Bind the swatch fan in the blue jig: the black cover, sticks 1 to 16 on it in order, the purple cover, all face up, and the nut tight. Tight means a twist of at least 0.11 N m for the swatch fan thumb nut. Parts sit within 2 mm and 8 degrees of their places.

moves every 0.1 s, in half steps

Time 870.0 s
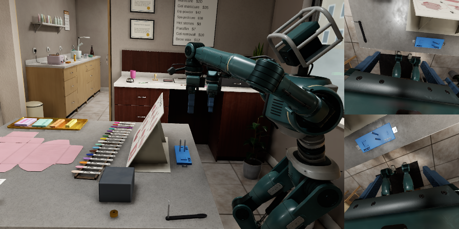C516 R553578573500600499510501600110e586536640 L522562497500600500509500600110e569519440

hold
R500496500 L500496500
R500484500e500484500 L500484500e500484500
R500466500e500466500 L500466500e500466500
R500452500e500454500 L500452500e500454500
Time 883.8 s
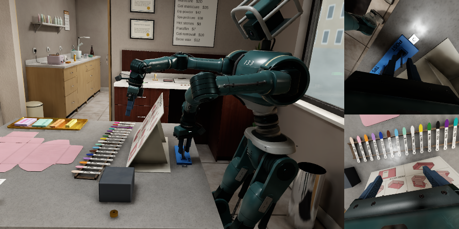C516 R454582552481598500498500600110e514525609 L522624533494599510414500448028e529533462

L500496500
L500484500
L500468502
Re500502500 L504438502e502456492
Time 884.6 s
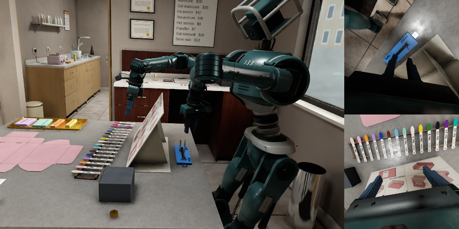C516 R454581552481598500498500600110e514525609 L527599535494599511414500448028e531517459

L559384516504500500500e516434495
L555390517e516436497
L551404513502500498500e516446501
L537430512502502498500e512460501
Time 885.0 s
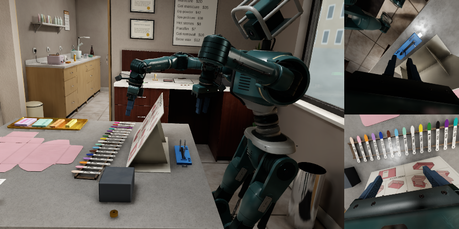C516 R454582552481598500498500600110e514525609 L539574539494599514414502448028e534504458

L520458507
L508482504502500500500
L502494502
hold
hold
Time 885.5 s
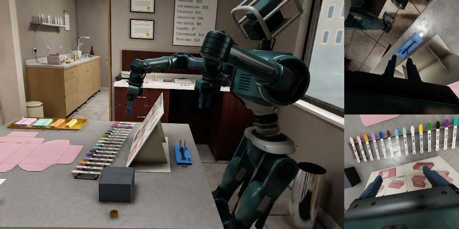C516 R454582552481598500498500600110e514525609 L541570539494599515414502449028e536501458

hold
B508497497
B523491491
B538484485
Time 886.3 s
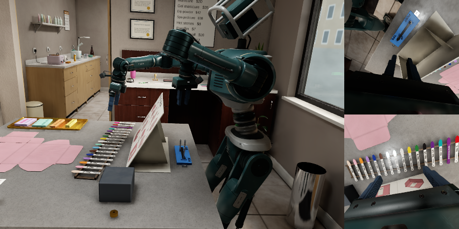C516 R429582571481598501505500600110e494525622 L515570552495599515411503454028e507501470

B514495494
hold
hold
hold
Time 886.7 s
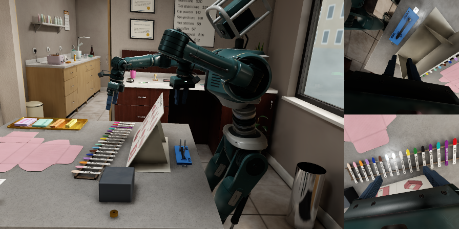C516 R428581572481598501505500600110e491525624 L514570552495599515411502455028e502501472

hold
hold
hold
R500510500500500500460 L498486496498506500500
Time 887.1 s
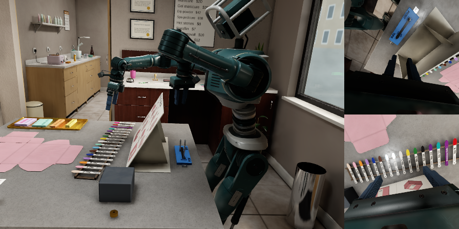C516 R428582572481598501505500600110e492525624 L514570552495599515411502455028e503501472

R500526500500500500460 L490470493498516498500
R500552502500500500460 L471450480494530496500
R500572500500500500460 L450442461490546497500
R498594502500500500460 L422456443488554499500
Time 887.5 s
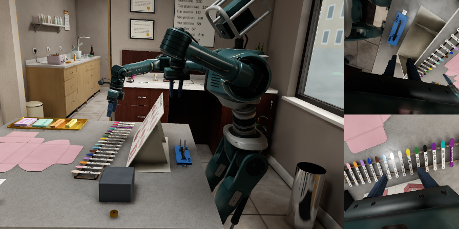C516 R428591572481598501505500600081e491530624 L508561548499599512404502474028e504500467

R498606502500500500460 L403480428488558499500
R498602502500500500460 L393496422488558499500
R500586500500500500465 L389500421488558501500
R500558500 L389504421488558503500e505516480
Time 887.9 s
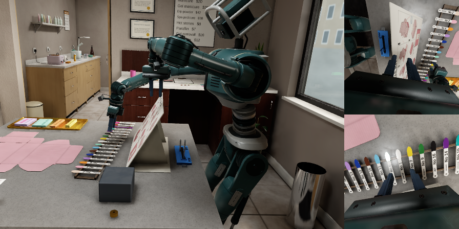C516 R427613573481598502506499600040e492540621 L484559531502600502402502519028e506506459

R500536500 L389512421488560505500e503514486
R500516500 L389524423488560507500
R500506500 L391536426489562509500
L393552428489564511500
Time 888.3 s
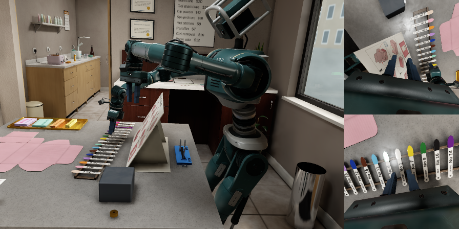C516 R427617572481598502506500600028e492543620 L464563517498600495416501554028e506511457

L400566434491564511500
L406580440491562513500
L413590445493562512500
L419600453495560512500
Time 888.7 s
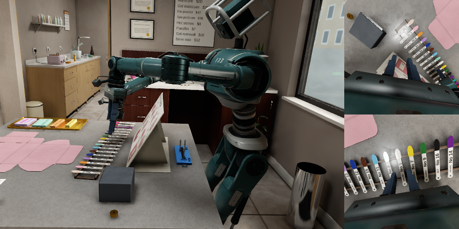C516 R427617572481598501506500600028e492543619 L444578504488599492447501585028e504519456

L425606456495558514500
L427610460497558514500
L432608462499556514500
L440602468501550514500
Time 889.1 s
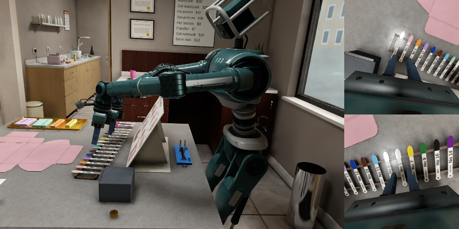C516 R427617572481598501506500600028e492543620 L428603493477597498490500599028e504532457

L450594475501542512500
L469570488500526508500
L486548499
L496524504
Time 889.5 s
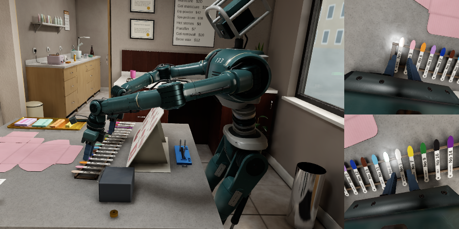C516 R427617573481598502506500600028e492543620 L423616490473596502505500600028e503541460

hold
hold
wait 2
Re498492498
Re498480498
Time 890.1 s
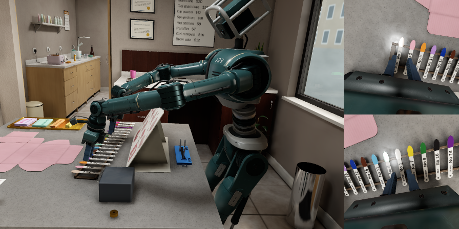C516 R427617573481598502506499600028e492542619 L423617491473596502505500600028e503541461

R500500500e494468492
Re496466492
Re495470490
R502500500e495470488
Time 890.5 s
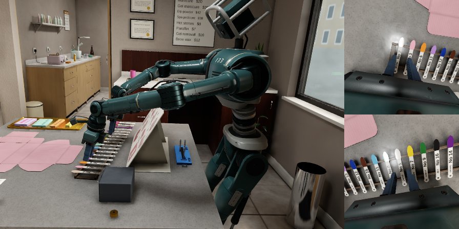C516 R427617572481598501506500600028e491536618 L423617491473596502505500600028e503542461

hold
R500500502
hold
hold
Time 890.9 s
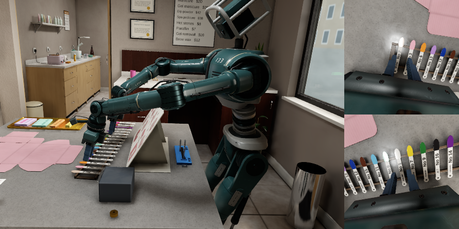C516 R427617573481598501506500600028e490534617 L423617491473596502505500600028e503541461

hold
R500506498
R498516498
R498532496
R496544496
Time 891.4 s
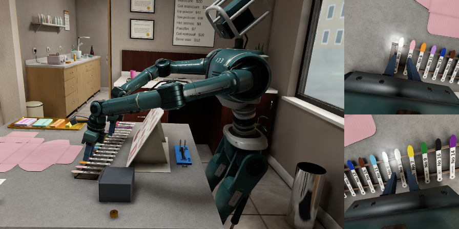C516 R427620572481598501506500600028e490536615 L423617491473596502505500600028e503541461

R496546494498500500500
R498542496
R500534498
R500522500
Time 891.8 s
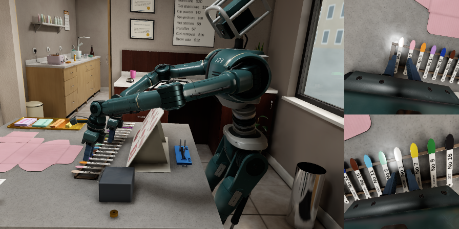C516 R426628571481598501506501600028e491543612 L423617491473596502505500600028e503541461

R500510500
R500502500500500500472
hold
hold
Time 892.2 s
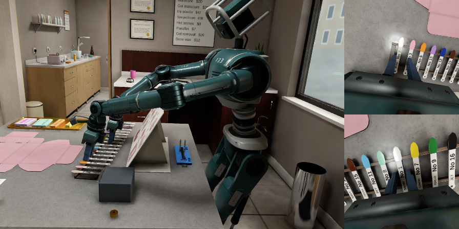C516 R426630572481598501506500600023e491544611 L423617491473596502505500600028e503541461

hold
hold
hold
R500498500
R500488500
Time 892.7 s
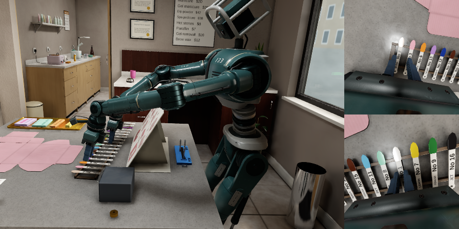C516 R426630572481598501506501600012e491543611 L423617491473596502505500600028e503541461

R502470500500502500500
R512442501500506500500
R526418502500510498500
R546402503500518498500
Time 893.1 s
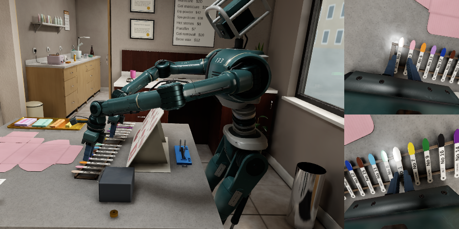C516 R429619572481598501509501600012e490535617 L423617491473596502505500600028e503541461

R564396504500524498500e505412550
R572394506500528498500e513410549
R574394506502528496500e519414541
R574394504502530496500
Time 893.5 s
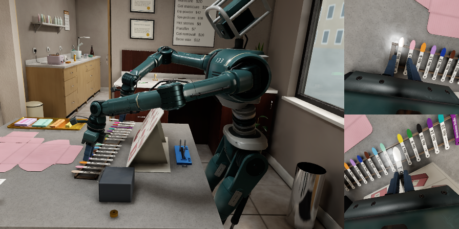C516 R443597572482598504527501596012e493517627 L423617491473596502505500600028e503541461

R574392504500530498500
R574394504500528498500
R574394506500528498500
R578396503500530496500
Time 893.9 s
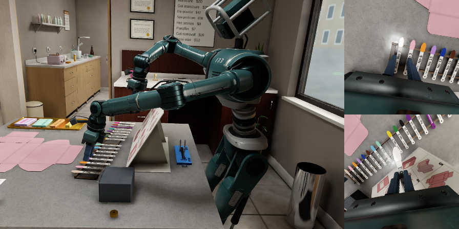C516 R458575573484598508546501589012e499502634 L423617491473596502505500600028e503541461

R584402501500532496500e535436518
R598418498500534496500e535442514
R610438495498536496500e535450512
R622466491498538494500e529460508
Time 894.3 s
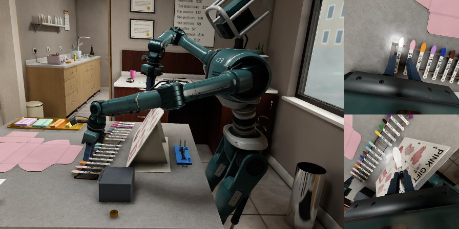C516 R478557572487599510566501575012e506490638 L423617491473596502505500600028e503542461

R627490486496540494500e522466499
R625520480496542494500e509474483
R619544475498542496500e498480464
R598572470500542496500e480490437
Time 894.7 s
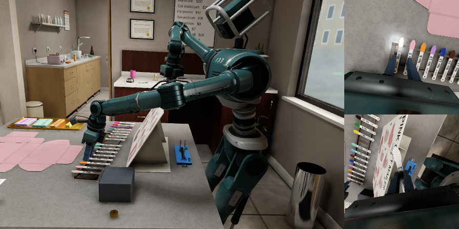C516 R504560568493599510585501553012e509484635 L423617491473596502505500600028e503541461

R578594465502542498500e469502412
R554608461502540500500e459518392
R540614460504536502500
R532616460506534502500
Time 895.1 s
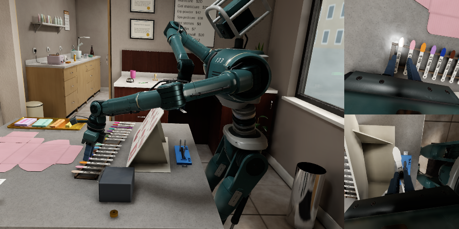C516 R516582560496599514596500528012e501487614 L423617491473596502505500600028e503541461

R530616460506534502500
R524606466504530502500
R521594475502524502500e489560421
R511568485
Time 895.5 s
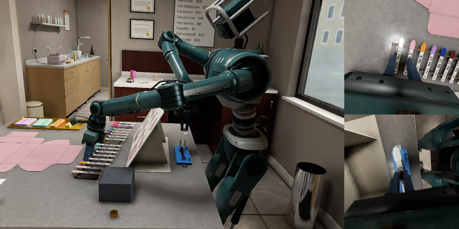C516 R521605553499598519600500506012e496501592 L423617491473596502505500600028e503541461

R504542494500504500500
R500518500500502500500
hold
hold
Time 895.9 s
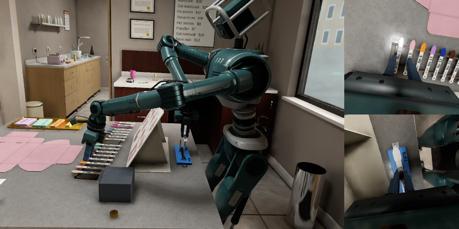C516 R522610553499598519600500504012e495505589 L423617491473596502505500600028e503541461

hold
R500500500
R498500500
R488502501
R474502504
R464502504
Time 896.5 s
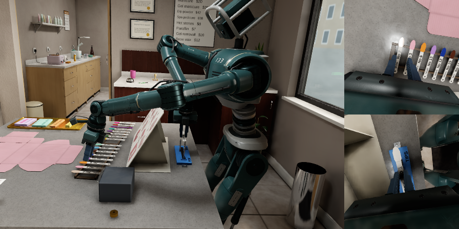C516 R519611553499598519600500504012e495505591 L423617491473596502505500600028e503541461

R464502504500502500500
R472502504
R482502501
R492504500
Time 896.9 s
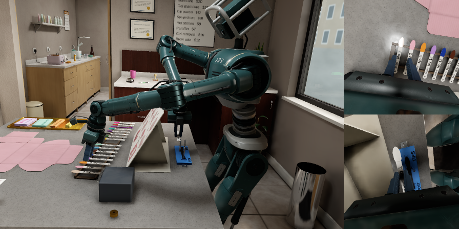C516 R513611554499598519600500503012e494505594 L423617491473596502505500600028e503541461

R498506500
R500506500
R500506500
R500508500
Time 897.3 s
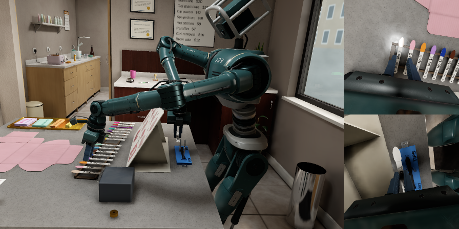C516 R513612554499598519600500503012e494506594 L423617491473596502505500600028e503541461

R500510500
R500510500
R502508500
R502506500
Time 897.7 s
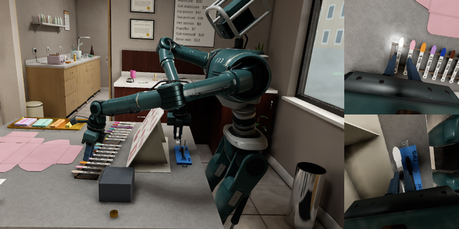C516 R513614554499598519600500503012e494507593 L423617491473596502505500600028e503541461

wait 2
R502500500
R502496500
R500488500
R500482502
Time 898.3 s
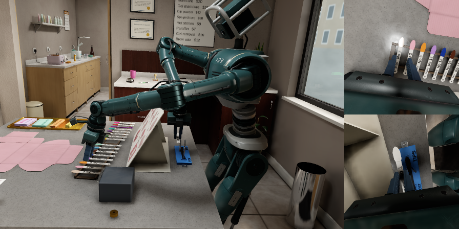C516 R513613554499598519600500503012e494507593 L423617491473596502505500600028e503542461

R504482506
R511484511
R511486511
R508490508
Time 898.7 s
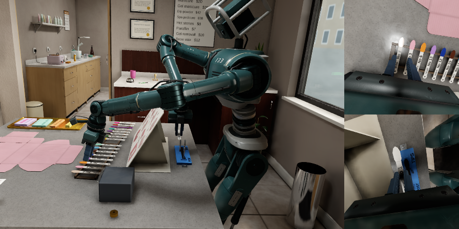C516 R515609555499598519600500503012e494504595 L423617491473596502505500600028e503541461

hold
hold
hold
R492504494
